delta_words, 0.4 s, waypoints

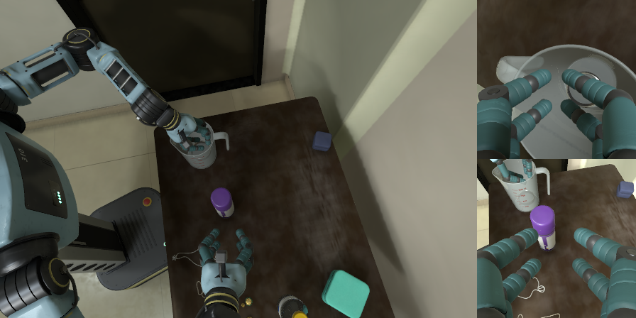R -45 634 48, 2 64 77, 100 -1 -2, 35, tips 19 -26 131, 19 25 131, -19 26 131, -19 -25 131. L -141 789 359, 45 89 -3, -79 38 -49, 10, tips 19 13 131, 19 -13 131, -19 -13 131, -19 12 131. Camera 922, -3 94 35, 100 3 0

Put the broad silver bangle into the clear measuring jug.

R right 0t500500500i500501500m500500500r500500500 L up 77 near 1 tipaway 0 close 1t500501500i500500500m500500500r500500500
